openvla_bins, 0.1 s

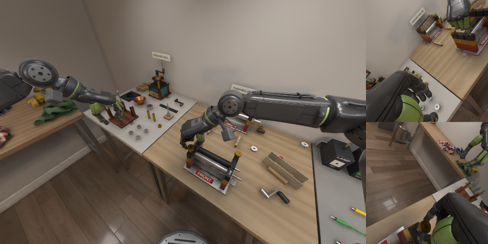R 30 96 484, 0 74 67, -100 -5 6, 10, tips 15 30 124, 15 64 125, 7 45 63, -10 43 56, -22 42 50. L -271 -11 487, 0 74 67, -81 39 -43, 30, tips 15 -24 125, 21 -69 126, 4 -69 126, -13 -69 122, -27 -71 109. Base. Camera 551, 0 -74 -67

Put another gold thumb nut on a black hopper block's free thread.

128 130 130 128 128 128 0 128 128 128 128 128 128 128 128 128 128 128 128 128 128 128 128 128 128 128 128 128 79 128 128 128 128 128 128 128 128 128 128 128 128 128 128 128 128 128 128
